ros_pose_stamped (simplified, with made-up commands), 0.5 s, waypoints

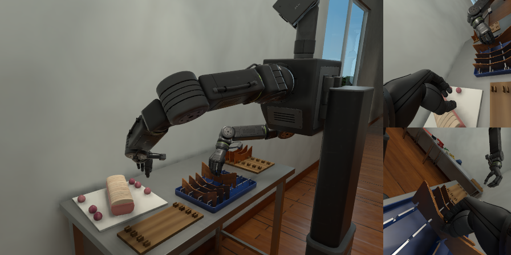R 388 -1 89, -2 8 -100, -24 97 8, 0, tips 13 34 105, 17 47 106, 3 45 105, -11 42 102, -24 40 92. L 433 371 194, 18 -18 -97, -69 68 -26, 16, tips 13 -25 105, 18 -54 105, 4 -54 105, -11 -54 102, -24 -55 92. Base. Camera -287 906 572, 67 -71 -23, -73 -69 2
right_pose: {position: {x: 0.3882, y: -0.0013, z: 0.0889}, orientation: {x: 0.121, y: -0.992, z: -0.040, w: 0.005}}
right_gripper: {position: 0.0000}
right_thumb: {thumb_x: 0.0127, thumb_y: 0.0337, thumb_z: 0.1045}
right_index: {index_x: 0.0173, index_y: 0.0469, index_z: 0.1058}
right_middle: {middle_x: 0.0033, middle_y: 0.0450, middle_z: 0.1050}
right_ring: {ring_x: -0.0106, ring_y: 0.0416, ring_z: 0.1023}
right_little: {little_x: -0.0236, little_y: 0.0405, little_z: 0.0919}
left_pose: {position: {x: 0.4333, y: 0.3715, z: 0.1944}, orientation: {x: -0.381, y: 0.915, z: -0.120, w: 0.050}}
left_gripper: {position: 0.0159}
left_thumb: {thumb_x: 0.0130, thumb_y: -0.0250, thumb_z: 0.1048}
left_index: {index_x: 0.0178, index_y: -0.0536, index_z: 0.1052}
left_middle: {middle_x: 0.0038, middle_y: -0.0536, middle_z: 0.1051}
left_ring: {ring_x: -0.0106, ring_y: -0.0542, ring_z: 0.1023}
left_little: {little_x: -0.0236, little_y: -0.0554, little_z: 0.0920}
base: {forward: 0.0000, left: 0.0000, turn_left: 0.000}

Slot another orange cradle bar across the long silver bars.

right_pose: {position: {x: 0.3879, y: -0.0016, z: 0.0709}, orientation: {x: 0.117, y: -0.992, z: -0.036, w: 0.005}}
right_thumb: {thumb_x: 0.0126, thumb_y: 0.0448, thumb_z: 0.1004}
right_index: {index_x: 0.0166, index_y: 0.0385, index_z: 0.1028}
right_middle: {middle_x: 0.0034, middle_y: 0.0435, middle_z: 0.1042}
right_ring: {ring_x: -0.0109, ring_y: 0.0404, ring_z: 0.1020}
right_little: {little_x: -0.0235, little_y: 0.0404, little_z: 0.0919}
left_pose: {position: {x: 0.4334, y: 0.3716, z: 0.1944}, orientation: {x: -0.381, y: 0.915, z: -0.120, w: 0.050}}
left_gripper: {position: 0.0158}
left_thumb: {thumb_x: 0.0131, thumb_y: -0.0245, thumb_z: 0.1046}
left_index: {index_x: 0.0178, index_y: -0.0534, index_z: 0.1051}
left_middle: {middle_x: 0.0039, middle_y: -0.0534, middle_z: 0.1051}
left_ring: {ring_x: -0.0106, ring_y: -0.0542, ring_z: 0.1022}
left_little: {little_x: -0.0236, little_y: -0.0553, little_z: 0.0920}
base: {forward: 0.0000, left: 0.0001, turn_left: 0.000}
